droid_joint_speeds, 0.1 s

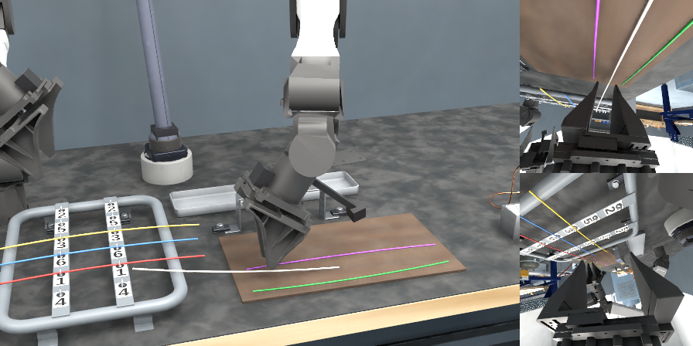R joints -6 -35 126 82 51 -73, 198 -241 993, 16 61 -78, -94 34 7, 75. L joints 27 34 81 52 58 -66, 435 41 887, -8 -56 -82, 99 -13 -1, 27. Camera 1214 -282 1377, -86 34 -39, 37 93 -2

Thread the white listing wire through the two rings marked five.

[0.00, 0.00, 0.00, 0.00, 0.00, 0.00, 0.00, 0.00, 0.15, -0.06, -0.02, 0.00, -0.08, 0.65]
